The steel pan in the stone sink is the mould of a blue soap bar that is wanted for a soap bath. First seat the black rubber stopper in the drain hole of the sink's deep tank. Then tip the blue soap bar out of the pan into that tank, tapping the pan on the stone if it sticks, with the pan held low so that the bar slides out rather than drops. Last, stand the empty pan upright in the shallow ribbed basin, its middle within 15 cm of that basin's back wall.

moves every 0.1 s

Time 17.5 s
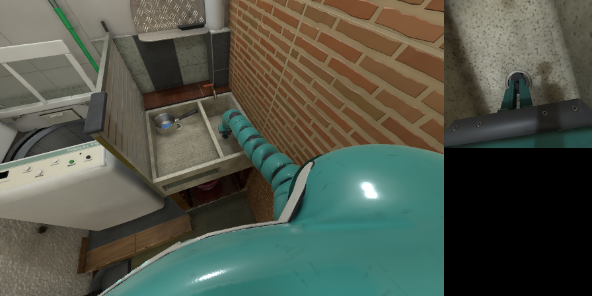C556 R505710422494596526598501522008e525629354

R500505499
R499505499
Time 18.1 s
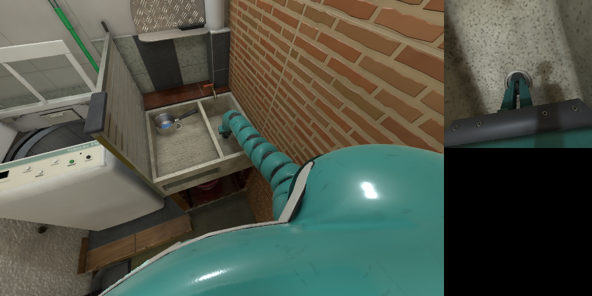C556 R505712422494596526598501522008e524629355

hold
hold
R499499499
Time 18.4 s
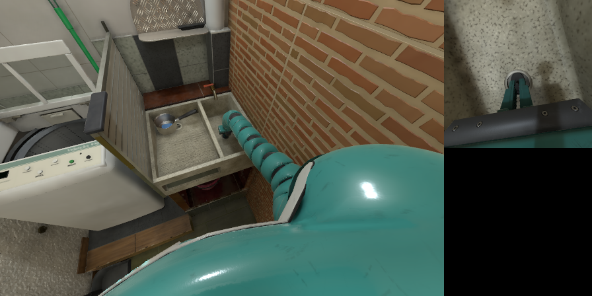C556 R505712422494596526598500522008e525630355

hold
R500499499
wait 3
R500499499500500500525
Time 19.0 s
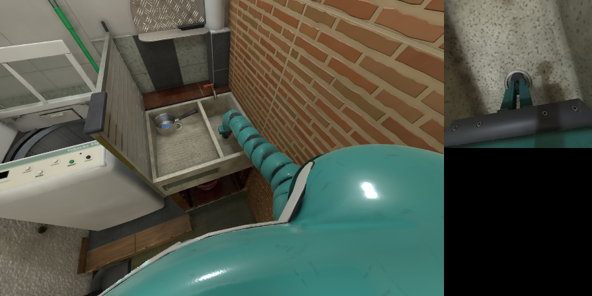C556 R505712422493596526598501522008e525630355

hold
hold
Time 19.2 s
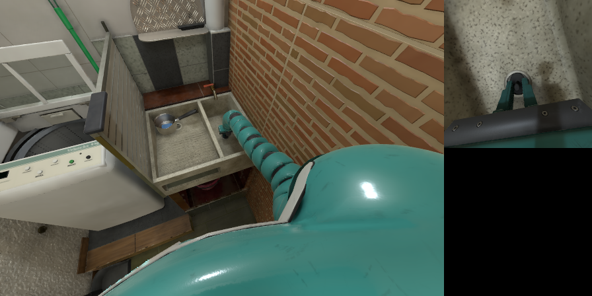C556 R505712422493596526598501522029e525629355

R499499498
hold
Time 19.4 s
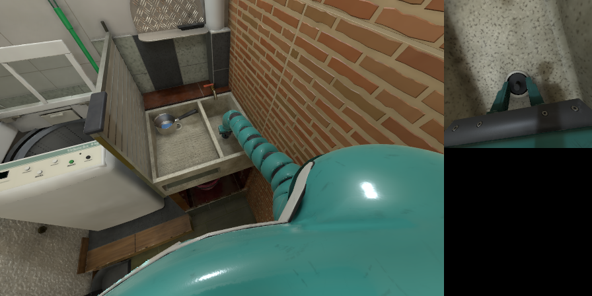C556 R505712422493596526598501522033e525629355

hold
R499496498500500500509
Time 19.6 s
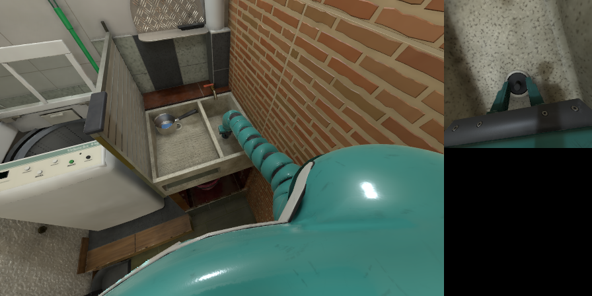C556 R505712422493596526598501522041e525630355

R499488497
R497477498501501500500
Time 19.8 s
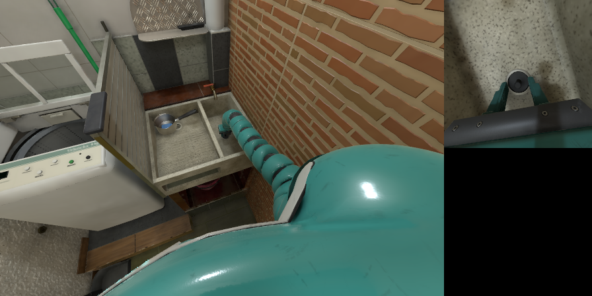C556 R505709421493596526598501522042e525629354

R492466502503505504500
R485458505504508508504
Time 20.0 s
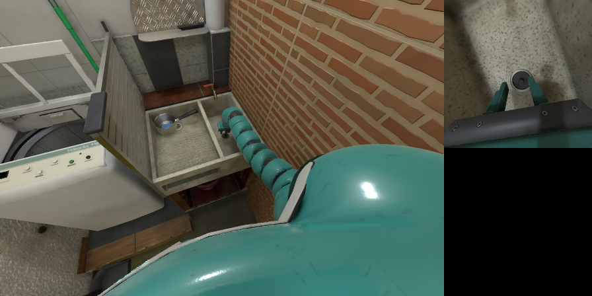C556 R503701422491595529598504518046e523629351

R480455509505511510500
R479455510505512511500
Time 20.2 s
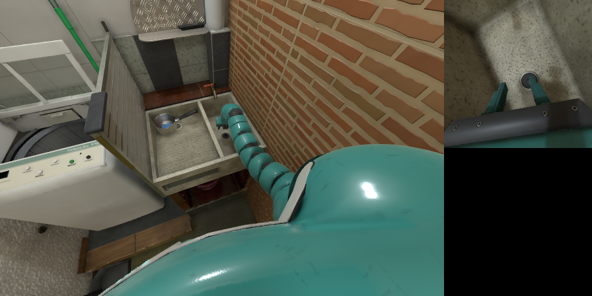C556 R499692424486593533599511510046e520628348

R479453512506512512500
R480453510506512513503
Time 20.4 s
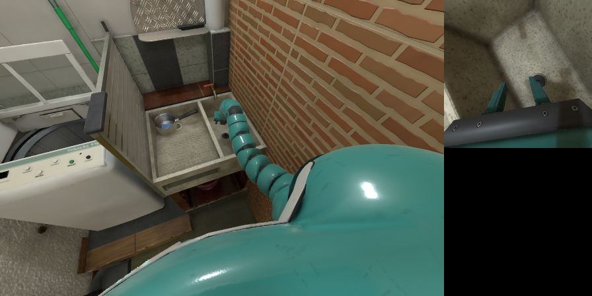C556 R495682426481590538598520502049e518627347

R478454509506511514500
R475457507506511514500
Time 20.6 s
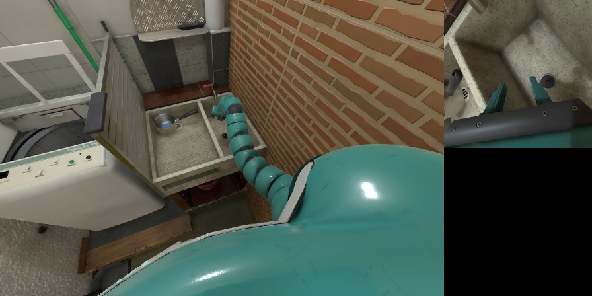C556 R491673428475587544595530495049e515625346

R473460506506511514500
R469464504505510514504
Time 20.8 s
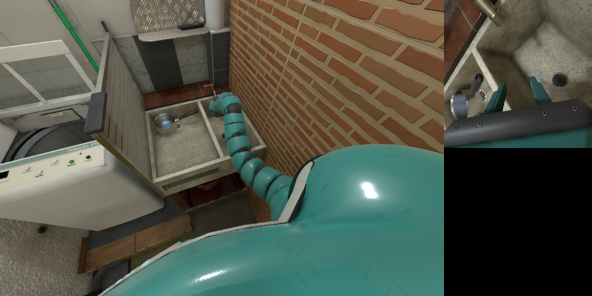C556 R485666429471582549591539489053e512624344

R464468503505510515500
R462474501506510515500
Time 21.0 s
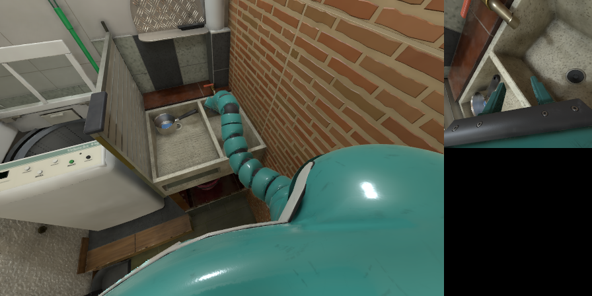C556 R477660430466577554586549484053e509623343

R460481500506509515500
R461487499505509515500
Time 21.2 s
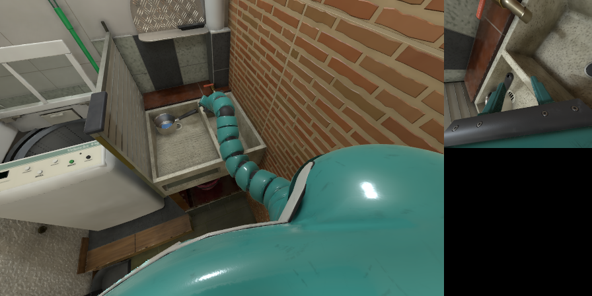C556 R469656431461571559579559481053e505624340

R462492499506510515500
R464499499506510515500
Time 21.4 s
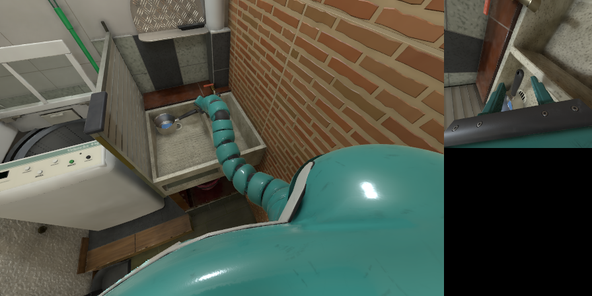C556 R462655431459564565570567478053e500626337

R465506499506510515500
R468513499505510515500
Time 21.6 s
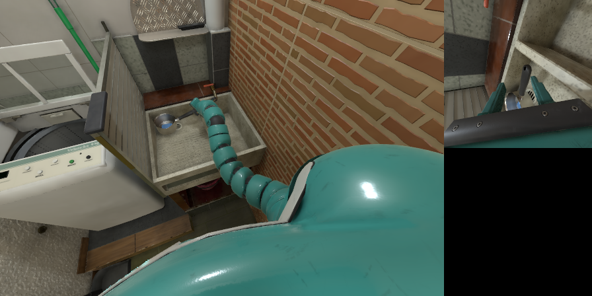C556 R455657431457557570561575476053e497629334

R471521498505510515500
R474525497505510515500
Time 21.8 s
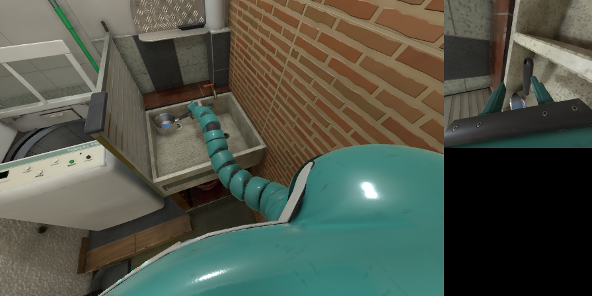C556 R449662432457551575551582474053e495634331

R477528496505510515500
R480527495505509514500
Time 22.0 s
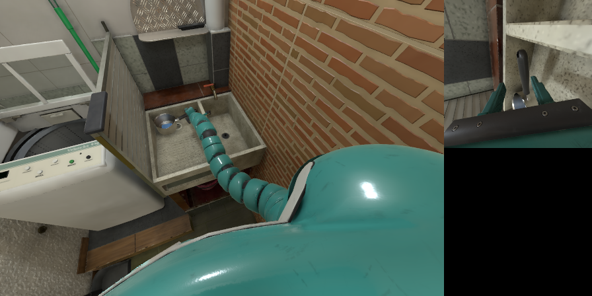C556 R444668431457544579540587473053e493639329

R486521496504506511500
R491513497503504507500
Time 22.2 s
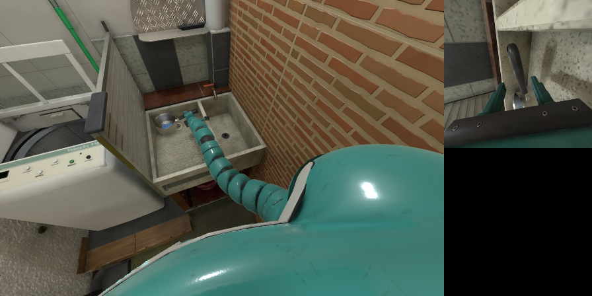C556 R442672431457539582533591474053e492644327

R496506498
hold
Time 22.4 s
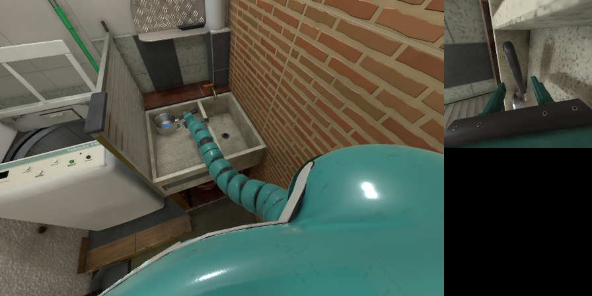C556 R441673430458538582531591474053e492646326

hold
R495503506506497503500
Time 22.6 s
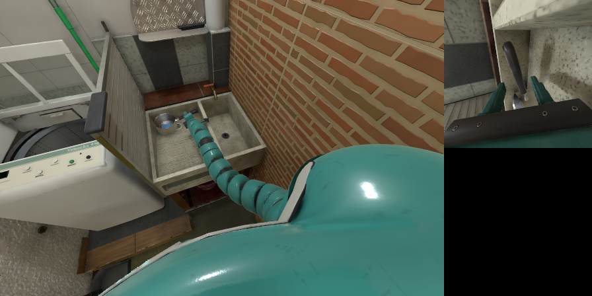C556 R441673431457537583531592475053e492646326

R490507512511494506495
R491510515510494505500
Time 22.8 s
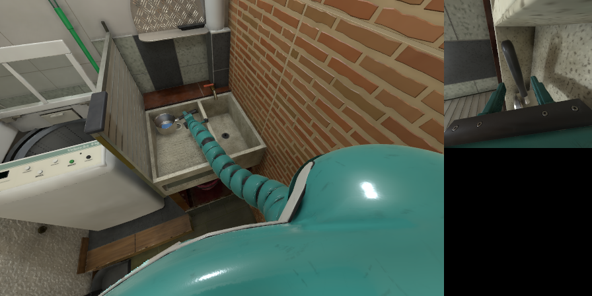C556 R439675434452528583528595485050e495647331

R491508514508496504491
R492504512506498503500
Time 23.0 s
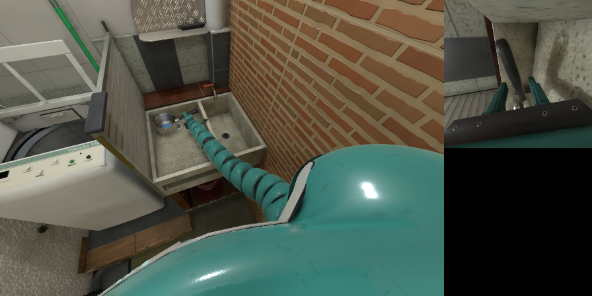C556 R437677437450522584526596490044e497647336

R493500509504499502500
R496499505
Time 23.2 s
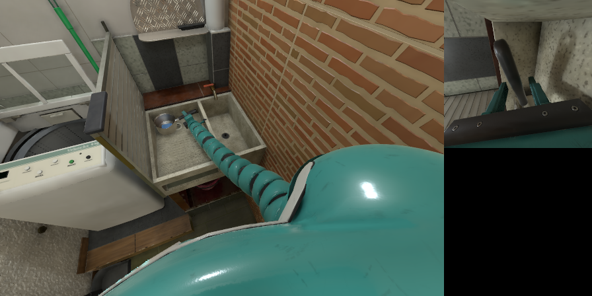C556 R436677439449520584525597492044e496647339

hold
R500498500
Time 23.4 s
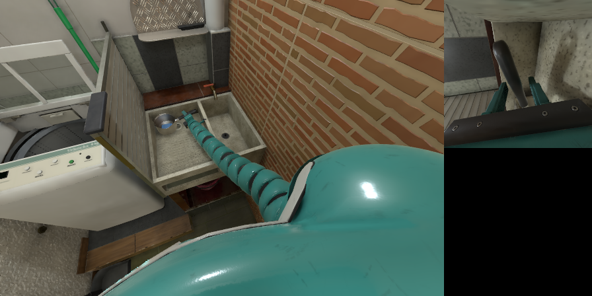C556 R436677439449520584525597492044e496646340

R499498499500500500460
R500498499501500500460
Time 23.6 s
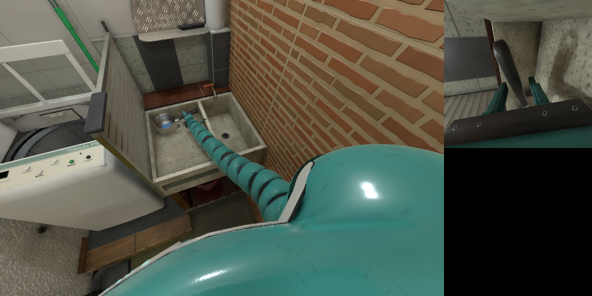C556 R436677439449520584525597492044e496646340

R499498498501500500460
hold
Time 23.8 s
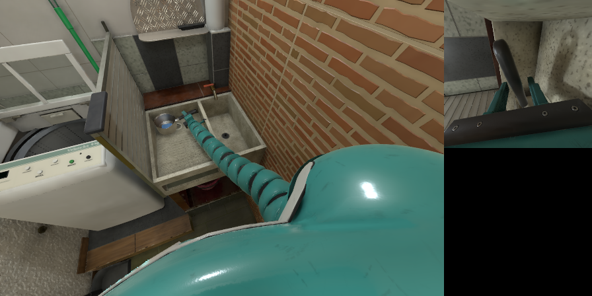C556 R436677439449519584525597493029e496646340

R499499499500500500460
hold
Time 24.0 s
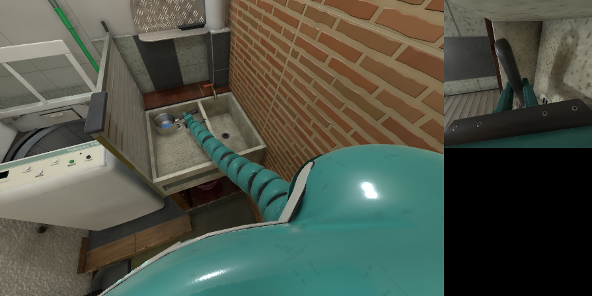C556 R436677439449519584525597493020e496646340

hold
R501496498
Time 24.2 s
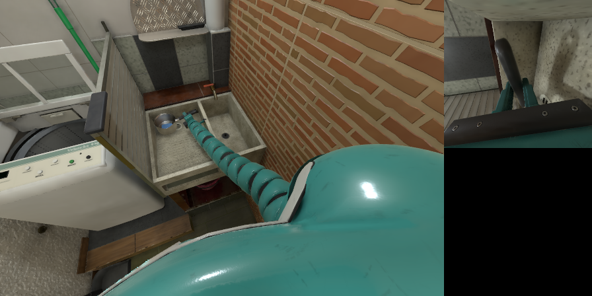C556 R436677439449520584525596493020e496646340

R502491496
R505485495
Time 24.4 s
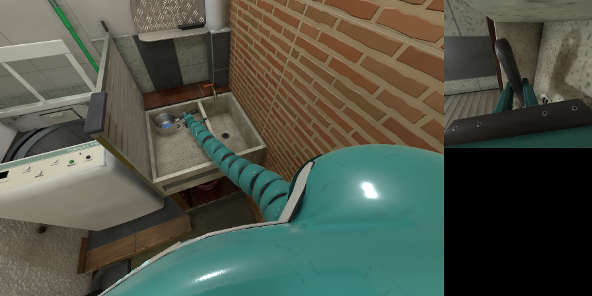C556 R437675438449520584527596493020e497646338

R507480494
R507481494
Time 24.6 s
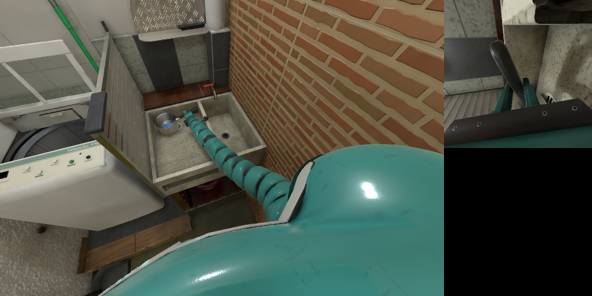C556 R438671438449520584526596493024e498645337

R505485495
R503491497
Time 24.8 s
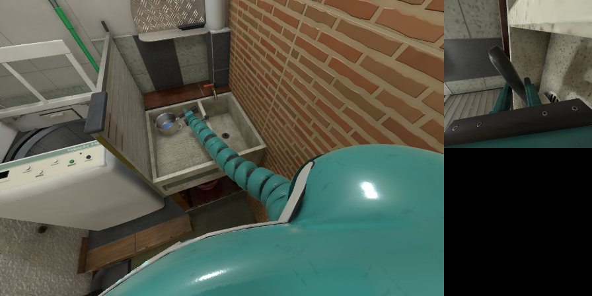C556 R439668437449520584525597493028e500644336

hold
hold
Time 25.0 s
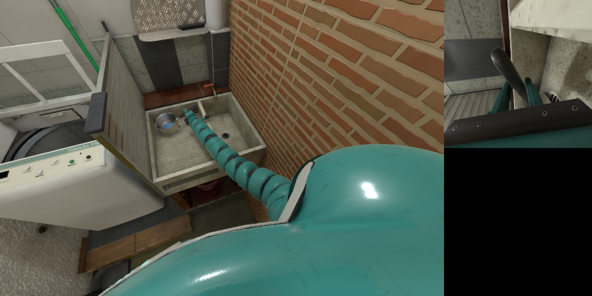C556 R440668437449520584525597493031e500643336

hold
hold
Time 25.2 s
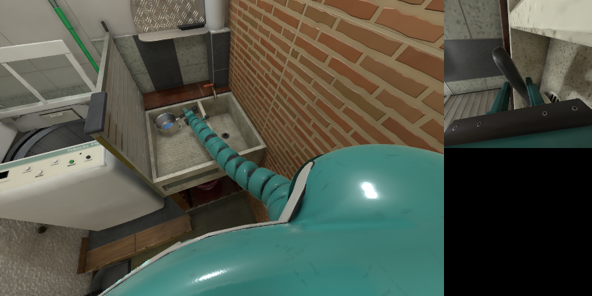C556 R439668437449520584525597493034e500643336

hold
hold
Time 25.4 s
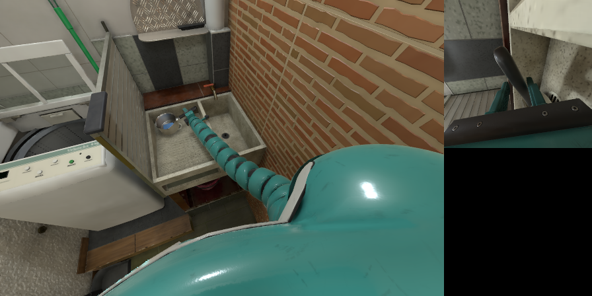C556 R439668437449520584525597493033e500643336

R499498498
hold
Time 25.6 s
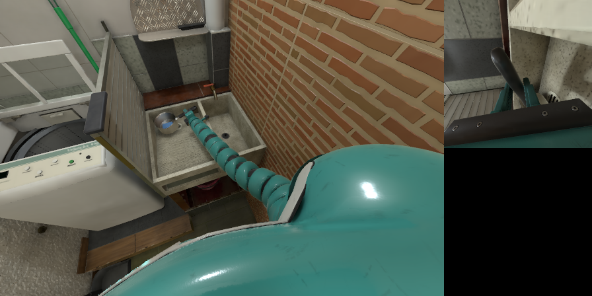C556 R439669437449520584526596493023e500643336

R500497499500500501518
R500500499
